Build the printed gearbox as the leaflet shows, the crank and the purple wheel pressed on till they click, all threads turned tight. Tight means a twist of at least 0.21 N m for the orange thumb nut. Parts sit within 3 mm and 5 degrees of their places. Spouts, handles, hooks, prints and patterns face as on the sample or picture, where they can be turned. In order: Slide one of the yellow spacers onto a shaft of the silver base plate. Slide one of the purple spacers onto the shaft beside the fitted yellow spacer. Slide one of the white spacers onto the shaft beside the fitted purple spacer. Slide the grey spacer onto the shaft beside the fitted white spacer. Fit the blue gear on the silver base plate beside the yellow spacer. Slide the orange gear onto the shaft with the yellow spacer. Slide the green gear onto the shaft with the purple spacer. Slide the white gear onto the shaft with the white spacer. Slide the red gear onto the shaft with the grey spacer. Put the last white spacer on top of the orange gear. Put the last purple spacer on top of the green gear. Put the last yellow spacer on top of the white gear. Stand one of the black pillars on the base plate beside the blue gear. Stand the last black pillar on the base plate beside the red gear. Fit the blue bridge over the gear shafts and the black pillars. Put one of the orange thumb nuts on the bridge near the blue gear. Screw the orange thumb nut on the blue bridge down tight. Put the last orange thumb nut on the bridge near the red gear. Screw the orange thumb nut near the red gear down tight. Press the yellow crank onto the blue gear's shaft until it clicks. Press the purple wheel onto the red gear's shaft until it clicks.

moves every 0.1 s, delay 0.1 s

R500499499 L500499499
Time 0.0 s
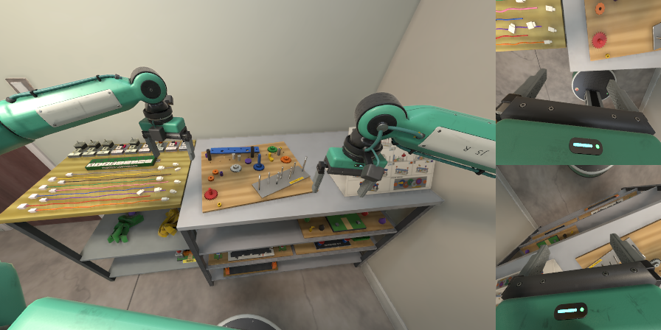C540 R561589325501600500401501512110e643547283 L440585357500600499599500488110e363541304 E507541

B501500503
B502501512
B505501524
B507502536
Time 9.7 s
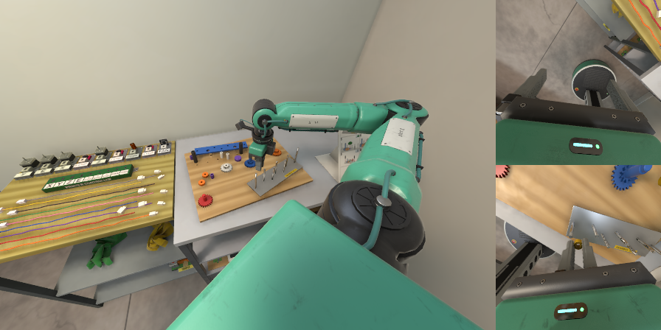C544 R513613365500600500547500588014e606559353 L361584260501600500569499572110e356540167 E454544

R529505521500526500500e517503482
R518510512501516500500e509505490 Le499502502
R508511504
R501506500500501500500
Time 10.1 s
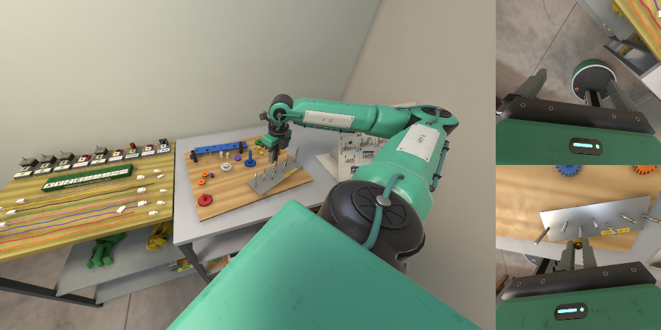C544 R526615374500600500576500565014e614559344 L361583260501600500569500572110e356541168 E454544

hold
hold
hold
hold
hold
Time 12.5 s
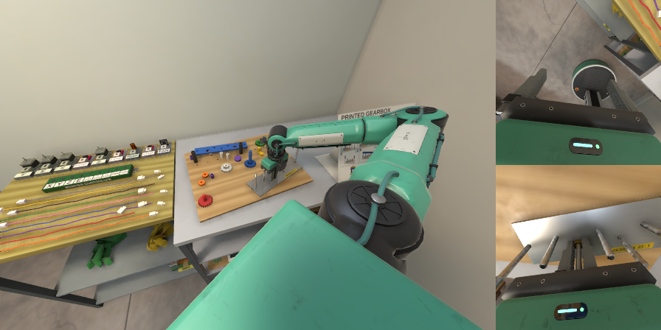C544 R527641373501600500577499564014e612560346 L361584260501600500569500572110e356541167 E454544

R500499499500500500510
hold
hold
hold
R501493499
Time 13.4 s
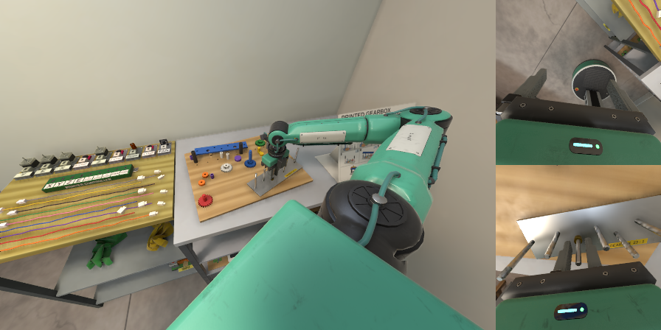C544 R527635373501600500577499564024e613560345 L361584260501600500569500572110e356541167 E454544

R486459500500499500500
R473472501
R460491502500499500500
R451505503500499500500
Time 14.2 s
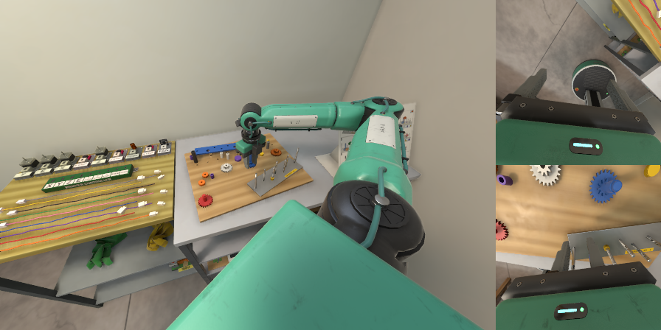C544 R500622375501600500575499566030e592560363 L361584260501600500569500572110e357541167 E454544

R450508503500498501500e449499523
R450509502500498501500e448502519
R450509502
R453509502500499500500
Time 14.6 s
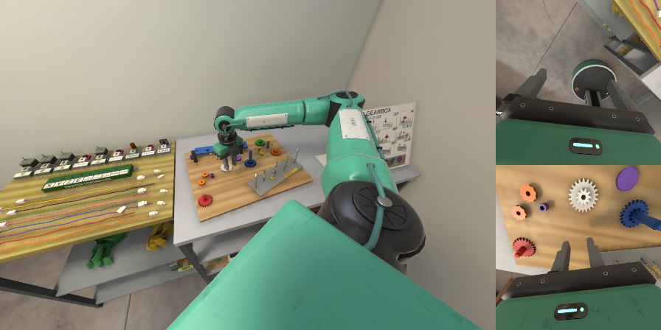C544 R479625376501600500573499568030e571559372 L361583260501600500569500572110e357541167 E454544

R457509502500498500500
R468509501
R483510500
R495509499
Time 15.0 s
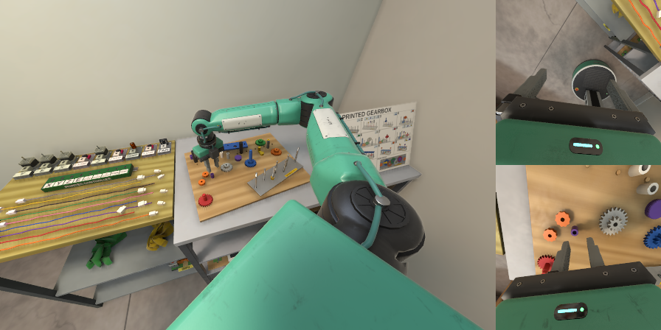C544 R461630377502600499572499569030e553561376 L361583260501600500569500572110e357540167 E454544

hold
hold
hold
hold
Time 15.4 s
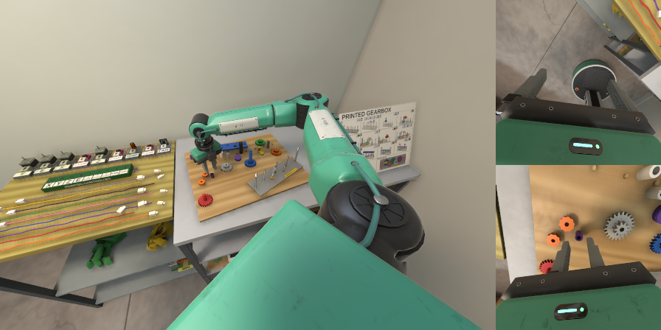C544 R459632377502600500572499569030e551562377 L361583260501600500569499572110e357540167 E454544

R501499500
hold
R502499501
hold
hold
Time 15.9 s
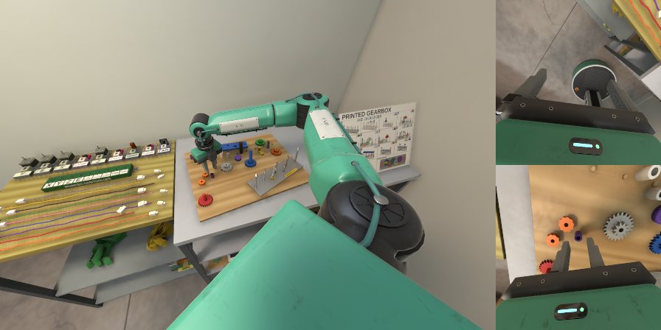C544 R459632378501600500572499569030e551562376 L361583260501600500569499572110e357540167 E454544

hold
R501510499
R501520499500500501500
R501522499
R501516499
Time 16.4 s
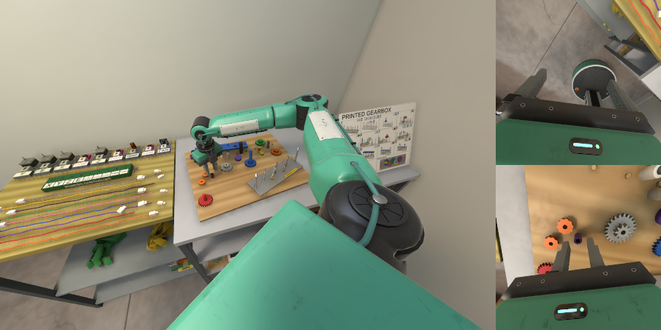C544 R459636378501600500572499569030e551564377 L361583260501600500569499572110e357541167 E454544

R501509499
R501503499
R501500499
R501499499500500500470
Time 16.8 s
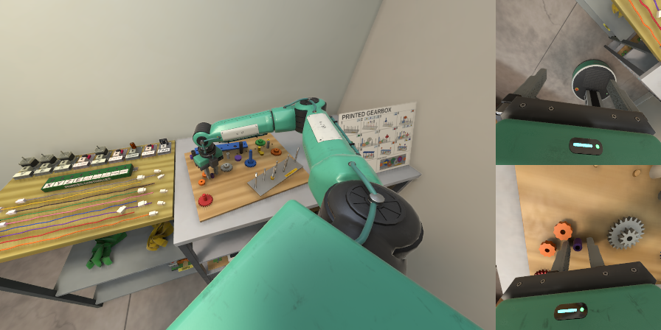C544 R460641378501600500572500569030e551566376 L361583260501600500569499572110e357540167 E454544

hold
R500499499
hold
hold
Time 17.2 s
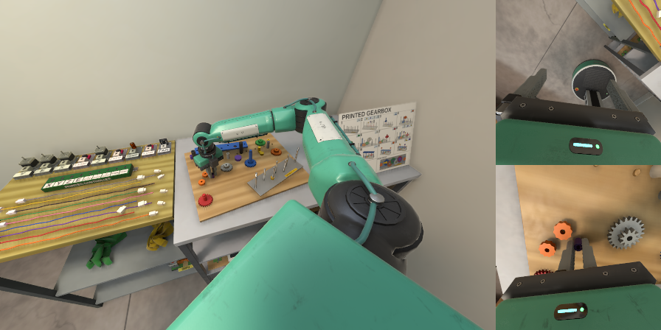C544 R460641378501600500572500569014e551566376 L361583260501600500569500572110e357540167 E454544

hold
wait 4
R501489499
R505479499
R520476500
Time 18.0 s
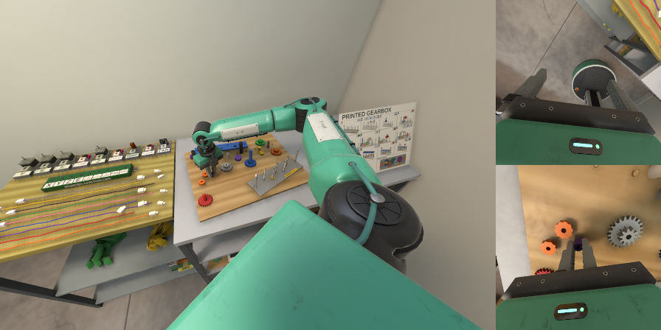C544 R460637377501600500572500569014e552565376 L361583260501600500569499572110e357540167 E454544

R536479501500501500500
R546482503500502500500e541489492
R550485503500502500500
R550486503500502500500
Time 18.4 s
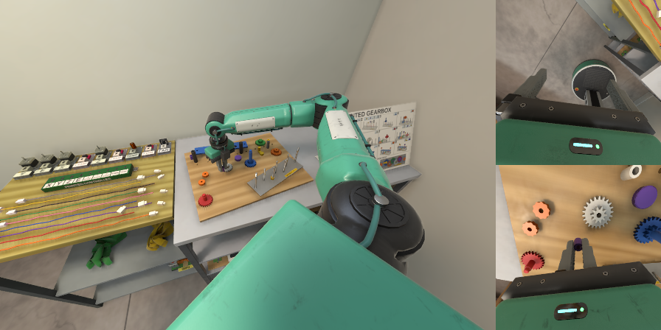C544 R475631378500600500573500568014e564562374 L361583260501600500569499572110e357541167 E454544

R550486502
R550486503500502499500
R550486503
R550486503500502499500
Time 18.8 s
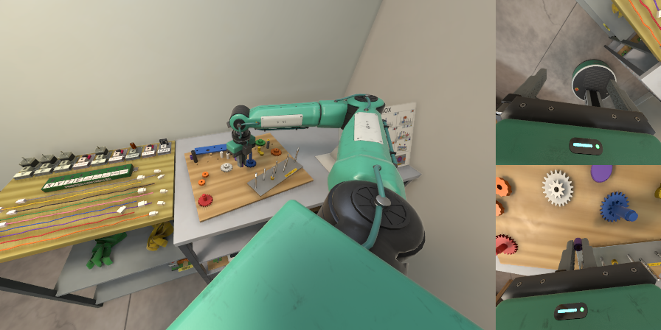C544 R496625380500600500575500566014e585560366 L361583260501600500569499572110e357541167 E454544

R550485502
R550485502500502500500
R550486502
R546488502500502500500
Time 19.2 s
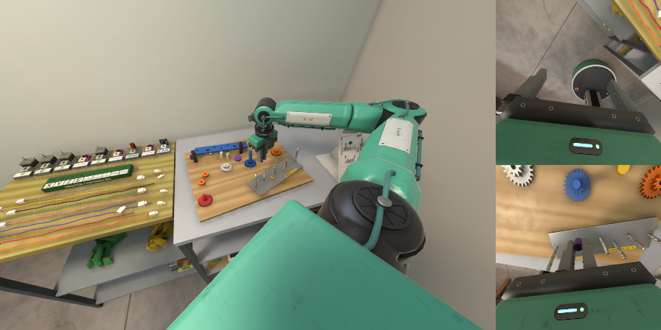C544 R517619381500600500577500564014e603559354 L361583260501600500569499572110e356541167 E454544

R540491502
R526499501
R512505500
R504505500
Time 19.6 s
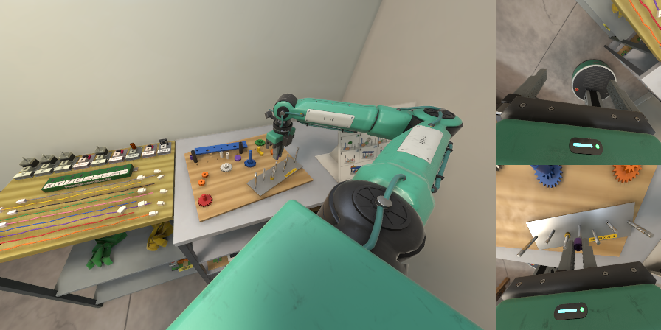C544 R531617382500600500578500563014e615559343 L361583260501600500569500572110e356541168 E454544

hold
hold
hold
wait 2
R499499499
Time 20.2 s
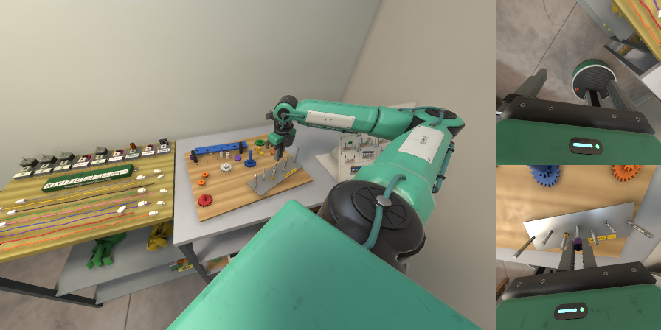C544 R532618382501600500578500563014e616559342 L361583260501600500569500572110e356541167 E454544

hold
hold
hold
R500504498
R500508498
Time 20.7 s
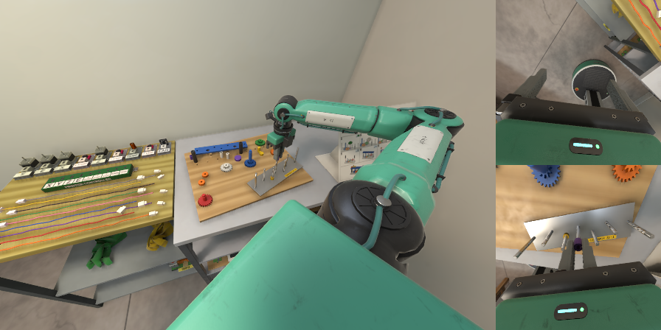C544 R531618382501600500578500563014e615559343 L361583260501600500569500572110e356541167 E454544

R500511498
R500512499
R500520499
R500527499
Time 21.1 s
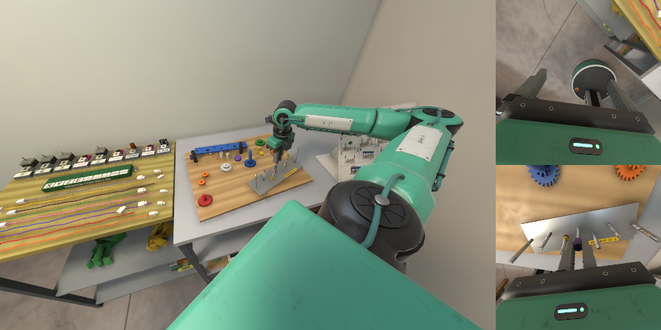C544 R531623382501600500578500563014e615559343 L361583260501600500569500572110e356541167 E454544

R500529499
R500527499
R500521499
R500513499
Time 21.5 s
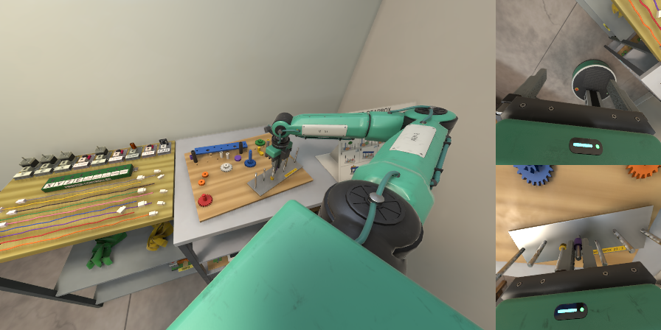C544 R531635382501600500577500563014e614559345 L361583260501600500569500572110e356541167 E454544

R500507498
hold
hold
R500499499500501500500
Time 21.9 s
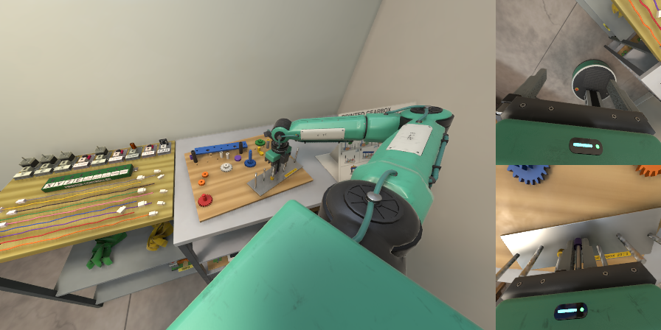C544 R531639382501600500577499563014e613559345 L361583260501600500569500572110e356541167 E454544

hold
hold
R500499499500500500510
hold
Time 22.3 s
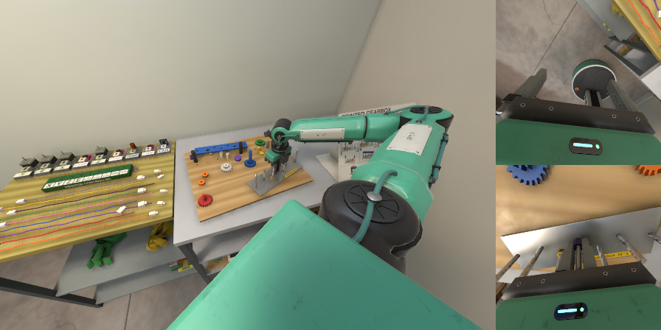C544 R531639382501600500578499562014e613559345 L361583260501600500569500572110e356541167 E454544

hold
hold
R500497499
R500489499
R500478499
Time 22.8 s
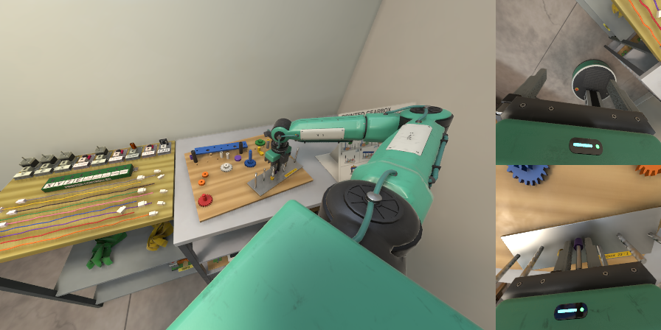C544 R531639382501600500578499563024e613559345 L361583260501600500569500572110e356541167 E454544

R501466499
R499458500500499500506e503503497 Le500499501
R488461504
R475471511500500500500
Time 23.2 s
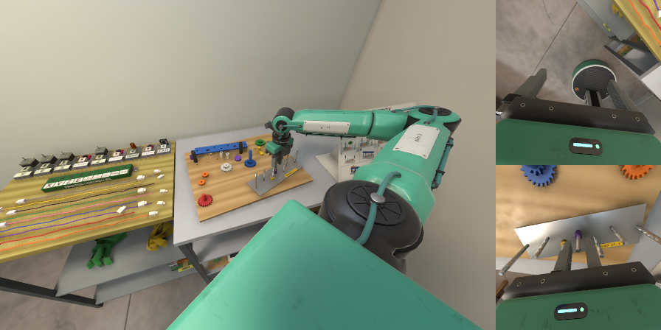C544 R531626382501600500578499563030e615559343 L361583260501600500569500572110e356540167 E454544

R463484517
R457493520
R455497521
R455498521e456496532
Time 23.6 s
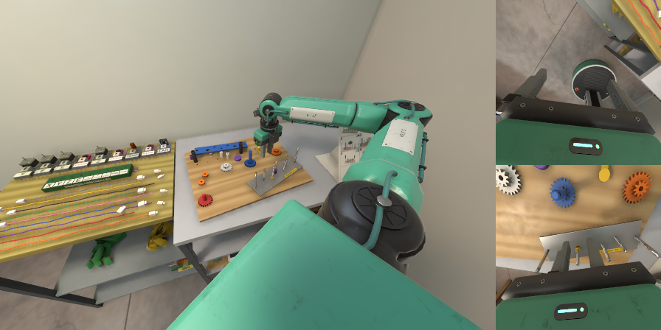C544 R515618390501600500578500563030e599559358 L361583260501600500569500572110e357540167 E454544

R454497521e454495529 Le500497501
R454497521e453496526
R455498521e453499523
R454498521e453499520
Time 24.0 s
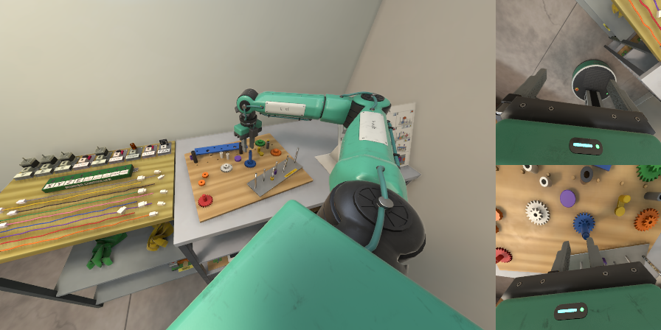C544 R495618400501600500578499563030e580558369 L361584260501600500569500572110e357540167 E454544

R455503520e450500518
R458509519
R469519515
R481528509
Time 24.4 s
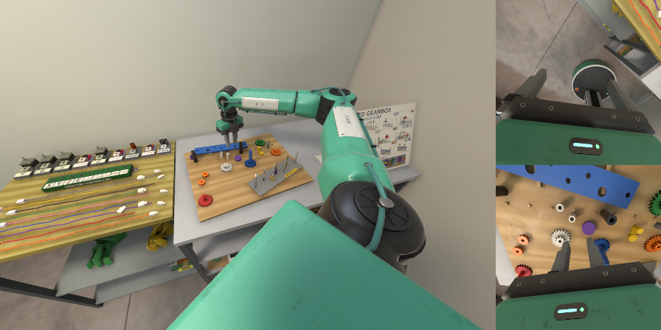C544 R479619407501600500578499563030e565558374 L361583260501600500569500572110e357540167 E454544

R492525504
R498517501
R501507499
hold
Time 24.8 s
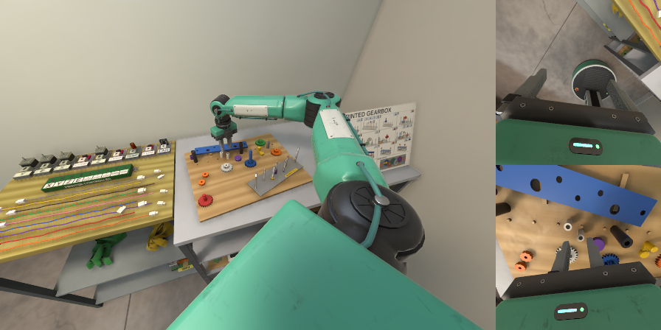C544 R473630410501600500578499563030e559562375 L361583260501600500569500572110e357540167 E454544

hold
R500499499
R501500499
R503506500
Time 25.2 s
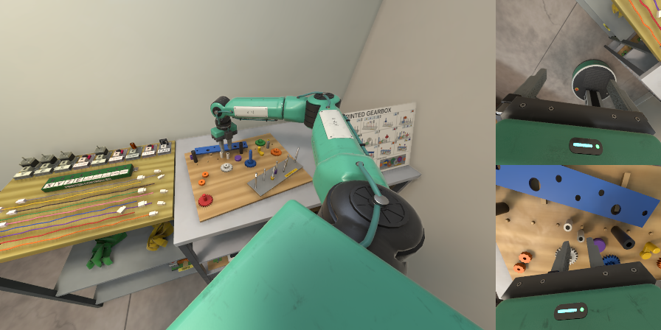C544 R473630410501600500578499563030e559562375 L361583260501600500569500572110e357540167 E454544

R505512500
R504516500
R502517499
R500515499
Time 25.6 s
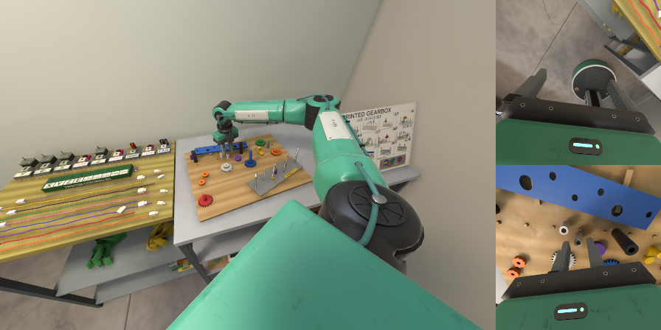C544 R475636410501600500578499563030e559563375 L361583260501600500569500572110e357540167 E454544

R500511499
R500506499
R501502499
hold
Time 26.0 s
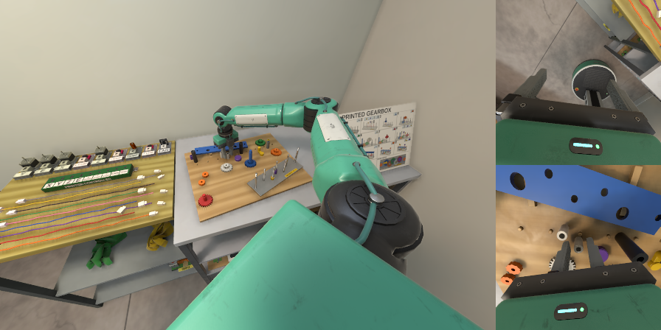C544 R475640410501600500578499563030e559565375 L361583260501600500569500572110e357540167 E454544

R501499499500500500470
hold
hold
hold
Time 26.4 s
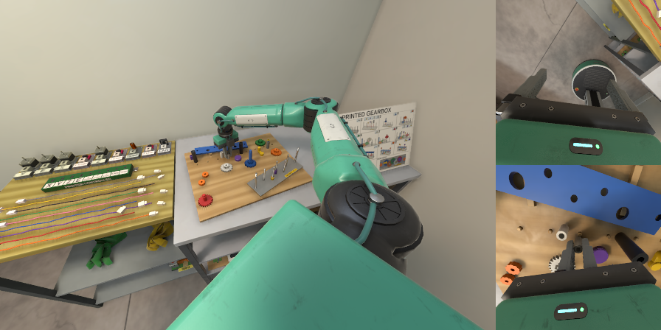C544 R475640410501600500578499563014e559565375 L361583260501600500569500572110e357540167 E454544

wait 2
R500488499
R500477499
R501464499
R504456497e504484500
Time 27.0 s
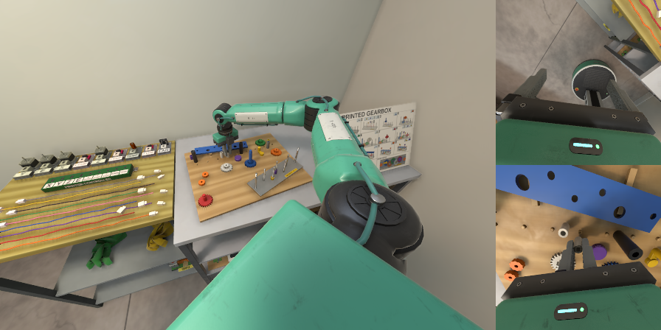C544 R475636410501600500578499563014e559564375 L361583260501600500569500572110e357540167 E454544

R514454494e514484498
R526461490e524488494
R537475485e534492490
R545488482
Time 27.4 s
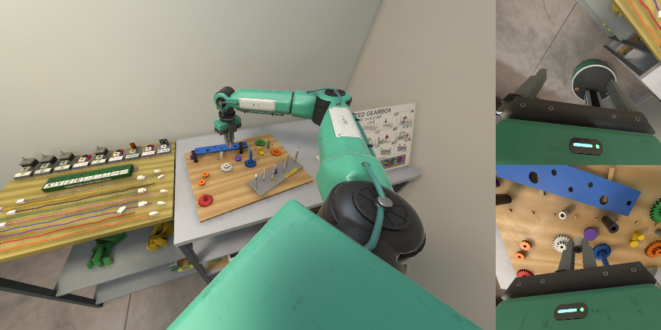C544 R480619408501600500578499563014e567558374 L361584260501600500569499572110e357540167 E454544

R549496480
R549497481
R548498481
R548498480
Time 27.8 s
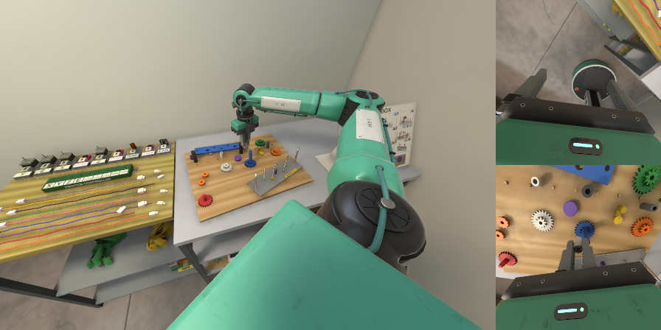C544 R502615400501600500578499563014e591558363 L361583260501600500569500572110e357540167 E454544

R549498480
R549498480
R548498480
R547498480
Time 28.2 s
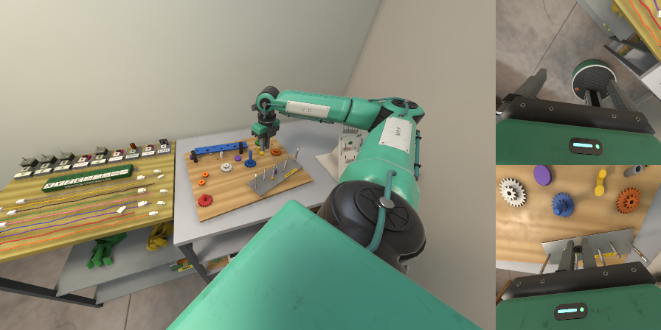C544 R520615393500600500578500563014e604559354 L361584260501600500569500572110e357540167 E454544

R544499482
R538501484e526505469 Le500499502
R525505489
R512508495
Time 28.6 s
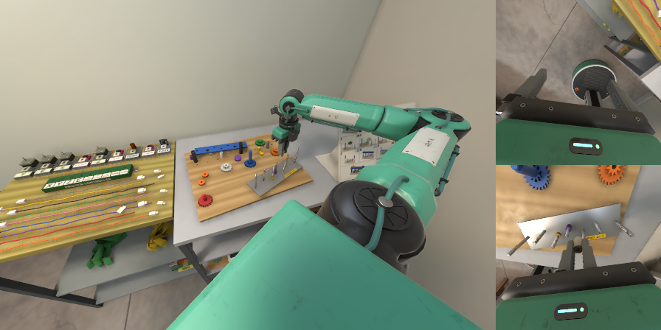C544 R538615386501600500578500563014e619560339 L361584260501600500569500572110e356540167 E454544

R503506498
R500502499
hold
hold
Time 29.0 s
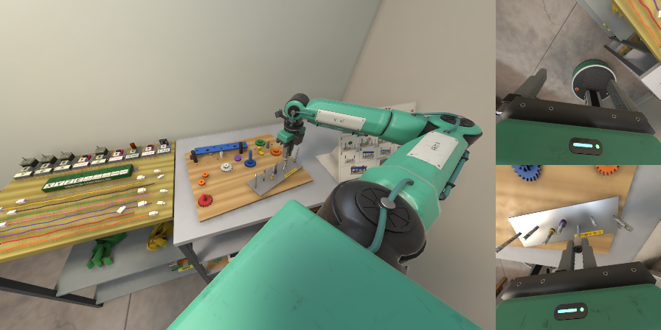C544 R541617384501600499578500563014e621560336 L361584260501600500569500572110e357540167 E454544

R501503499
R501507499
R500510499
R500512499
